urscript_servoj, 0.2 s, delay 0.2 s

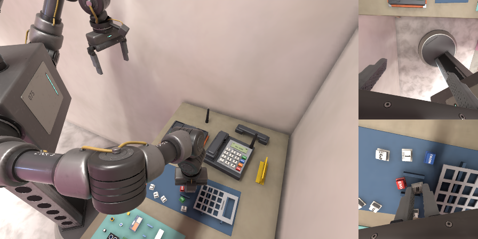R joints 101 28 -126 83 -61 13 -113, 591 -291 36, 0 0 -100, 98 -20 0, 16. L joints 148 12 -104 112 -65 52 145, 376 70 394, 0 0 -100, -76 -65 0, 110. Torso joints 744. Base. Camera 495 -614 754, 12 69 -71, 98 -19 -1
servoj([1.7711, 0.4859, -2.1904, 1.4466, -1.0705, 0.2348, -1.9748]) # right
rq_move(217) # right
servoj([2.5870, 0.2175, -1.8105, 1.9489, -1.1408, 0.9140, 2.5257]) # left
rq_move(0) # left
set_torso([0.744])
set_base([0.000, 0.000, 0.0000])

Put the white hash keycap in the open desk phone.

servoj([1.7741, 0.4063, -2.0252, 1.4626, -1.2319, 0.2805, -1.3560]) # right
rq_move(222) # right
servoj([2.5867, 0.2180, -1.8116, 1.9483, -1.1410, 0.9139, 2.5240]) # left
set_base([0.000, 0.000, 0.0002])
